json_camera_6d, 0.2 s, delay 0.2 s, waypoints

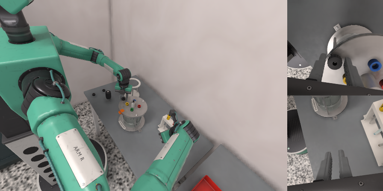R 100 208 717, -34 31 89, 87 -25 42, 13. L -148 21 998, -12 73 67, 99 16 -1, 36. Base. Camera 895, 12 -73 -67
{"right": {"position": [0.100, 0.208, 0.717], "rotation": [-0.351, -0.917, 0.187, 0.871, -0.248, 0.424], "gripper": 0.013}, "left": {"position": [-0.148, 0.021, 0.998], "rotation": [0.116, -0.664, 0.739, 0.987, 0.163, -0.008], "gripper": 0.036}, "base": [0.000, 0.000, 0.000]}

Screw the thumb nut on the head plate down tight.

{"right": {"position": [0.100, 0.208, 0.717], "rotation": [-0.352, -0.917, 0.187, 0.871, -0.248, 0.423], "gripper": 0.013}, "left": {"position": [-0.148, 0.021, 0.998], "rotation": [-0.253, -0.680, 0.688, 0.961, -0.094, 0.261], "gripper": 0.020}, "base": [0.000, 0.000, 0.000]}
